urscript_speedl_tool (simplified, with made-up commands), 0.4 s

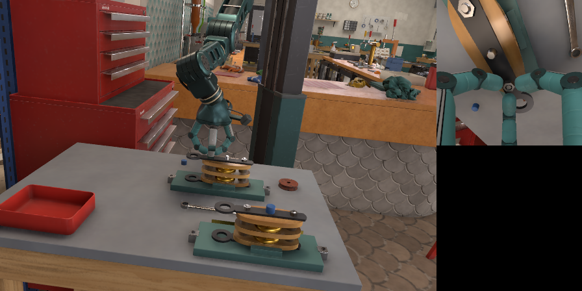R 11 335 880, 0 100 0, -85 0 -52, 18, tips 0 -18 137, 15 9 136, -15 9 136. Base. Camera 1277, 3 33 94, 100 -10 0

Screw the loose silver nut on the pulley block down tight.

speedl(in_tool([0.001, 0.002, 0.002, 0.00, 0.00, -0.07]), a=5)
rq_move(238)
set_thumb([0.000, 0.013, 0.000])
set_index([-0.009, -0.005, 0.001])
set_middle([0.011, -0.004, 0.000])
set_base([0.000, 0.000, 0.000])
